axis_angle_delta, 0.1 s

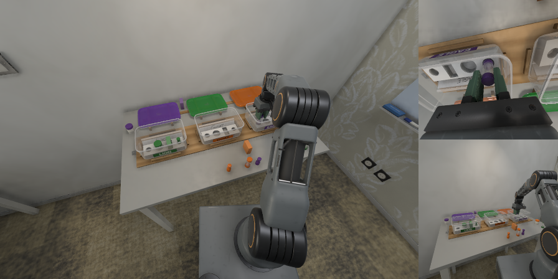R 594 -123 88, 0 0 -100, -27 96 0, 23. Base. Head -2 52. Camera 15 164 642, 61 -2 -79, -3 -100 0

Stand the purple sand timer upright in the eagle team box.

position: 0.0 0.0 -1.1; rotation: 0.70 -0.32 -0.64 0.1; gripper: 2.0
base: 0.0 0.0 0.0
head: -0.1 0.0
